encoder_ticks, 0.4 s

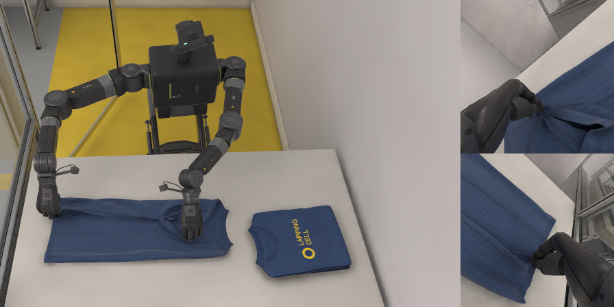R joints 98 70 -85 67 86 -64 5, 571 -559 834, -14 2 -99, 98 -13 -15, 0, tips 14 46 124, 23 52 126, 4 53 126, -13 47 121, -27 49 109. L joints 98 -11 -89 33 51 -51 50, 755 -87 841, 21 -2 -98, -97 12 -21, 0, tips 13 -49 124, 21 -49 125, 4 -54 127, -13 -47 122, -28 -49 110. Torso joints 168. Base. Camera 1713 -242 2465, -62 19 -76, 20 98 8
3169,2850,1078,2814,3027,1325,2101,0,14,46,124,23,52,126,4,53,126,-13,47,121,-27,49,109,3158,1926,1040,2423,2634,1464,2612,0,13,-49,124,21,-49,125,4,-54,127,-13,-47,122,-28,-49,110,168,0,0,2048

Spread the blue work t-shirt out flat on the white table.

3179,2786,1077,2715,3036,1273,2063,0,19,78,106,19,32,117,5,42,120,-13,47,121,-27,49,109,3155,1917,1043,2404,2636,1475,2605,0,20,-82,106,19,-30,116,4,-41,120,-13,-46,122,-28,-49,110,168,0,0,2048
